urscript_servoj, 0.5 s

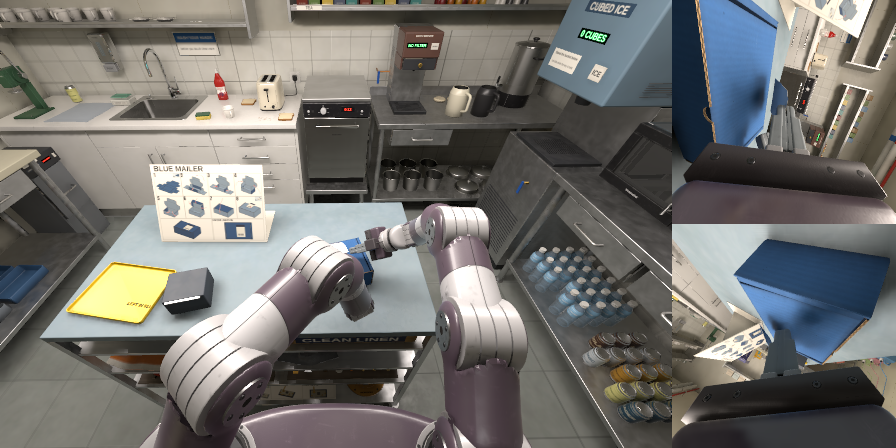R joints 4 53 11 78 -105 -48 0, 603 -63 999, 29 70 -65, -78 -22 -58, 0. L joints -40 34 40 87 63 -62 -107, 551 7 1034, 91 26 -31, 30 10 95, 0. Torso joints 786. Base. Head 0 43. Camera 26 -1 1666, 72 0 -69, 0 -100 0
servoj([0.0631, 0.9329, 0.1978, 1.3596, -1.8402, -0.8451, -0.0027]) # right
rq_move(255) # right
servoj([-0.6977, 0.5992, 0.6921, 1.5209, 1.0973, -1.0841, -1.8657]) # left
rq_move(255) # left
set_torso([0.786])
set_base([0.000, 0.000, 0.0000])
set_head([-0.0001, 0.7578])

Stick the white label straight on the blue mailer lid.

servoj([0.0584, 0.9683, 0.2089, 1.3377, -1.8224, -0.8419, -0.0339]) # right
servoj([-0.6870, 0.6430, 0.6983, 1.4915, 1.0862, -1.0925, -1.8459]) # left
set_base([0.000, 0.000, 0.0001])
